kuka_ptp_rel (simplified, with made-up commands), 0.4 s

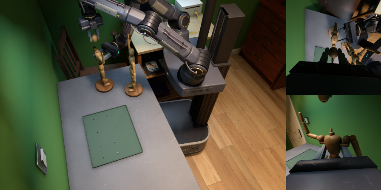R joints -27 56 -29 111 -34 -76 15, 586 1 247, 74 67 2, 67 -74 -1, 47. L joints -26 57 8 26 -25 107 -45, 586 13 392, 0 0 -100, -95 -32 0, 29. Torso joints 583. Base. Camera 482 1011 1088, -10 -63 -77, -99 16 -1

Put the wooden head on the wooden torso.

R: GRIP(36.9)
L: PTP_REL {A1 1.04, A2 -0.92, A3 0.12, A4 10.77, A5 0.56, A6 -9.11, A7 3.38}
L: GRIP(19.7)
